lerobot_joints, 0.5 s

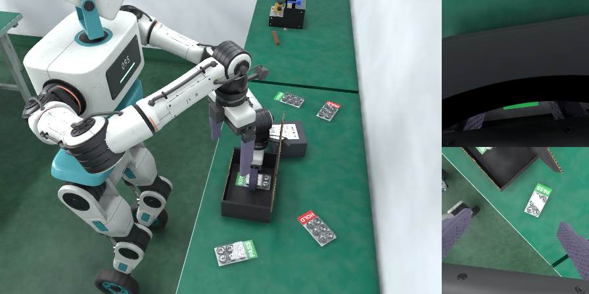R joints 116 35 -93 81 110 -105 5, 496 -197 335, 0 0 -100, 69 -73 0, 128. L joints 73 0 -81 55 71 -87 57, 538 -6 21, -1 1 -100, 6 -100 -1, 67. Torso joints 369. Base. Camera 628 -815 1004, -17 67 -72, 97 24 0
{"right_j1.pos": 116.3, "right_j2.pos": 34.5, "right_j3.pos": -93.2, "right_j4.pos": 80.9, "right_j5.pos": 109.9, "right_j6.pos": -104.7, "right_j7.pos": 5.1, "right_grip.pos": 100, "left_j1.pos": 72.6, "left_j2.pos": 0.2, "left_j3.pos": -81.3, "left_j4.pos": 54.5, "left_j5.pos": 70.9, "left_j6.pos": -87.2, "left_j7.pos": 56.7, "left_grip.pos": 52, "t1.pos": 368.7, "forward.pos": 0.0, "left.pos": 0.0, "turn_left.pos": 0.0}

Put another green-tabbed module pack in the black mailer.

{"right_j1.pos": 116.4, "right_j2.pos": 34.5, "right_j3.pos": -93.2, "right_j4.pos": 80.9, "right_j5.pos": 109.9, "right_j6.pos": -104.7, "right_j7.pos": 5.2, "right_grip.pos": 100, "left_j1.pos": 77.6, "left_j2.pos": 5.3, "left_j3.pos": -80.6, "left_j4.pos": 70.3, "left_j5.pos": 68.0, "left_j6.pos": -90.5, "left_j7.pos": 66.3, "left_grip.pos": 52, "t1.pos": 368.6, "forward.pos": 0.0, "left.pos": 0.0, "turn_left.pos": 0.0}
